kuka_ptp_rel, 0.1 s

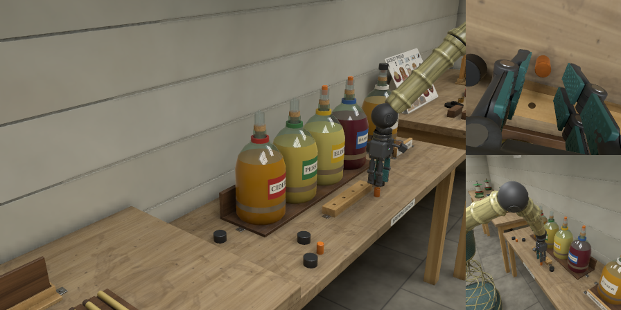R joints 130 40 22 117 -75 -44 47, 642 -303 73, 1 0 -100, -9 100 0, 38. Torso joints 562. Base. Camera -132 1107 770, 69 -63 -36, -68 -73 -3

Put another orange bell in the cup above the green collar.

PTP_REL {A1 -0.94, A2 -0.39, A3 -0.25, A4 -0.36, A5 -0.50, A6 0.87, A7 0.31}
